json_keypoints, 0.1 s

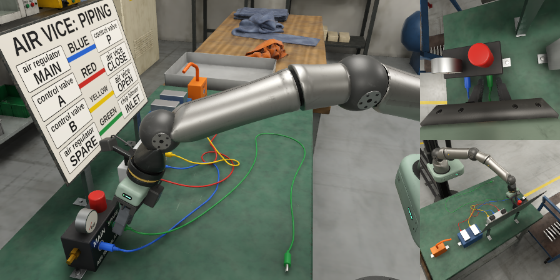R 747 369 50, 37 15 -92, 0 -99 -16, 28. Camera 450 863 567, 20 -84 -50, -97 -24 1
{"arm": {"points": [702.8, 351.1, 160.2, 747.4, 392.6, 54.0, 747.3, 344.9, 46.3]}}

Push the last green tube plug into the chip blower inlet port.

{"arm": {"points": [698.6, 349.6, 169.7, 743.2, 391.0, 63.5, 743.1, 343.3, 55.8]}}
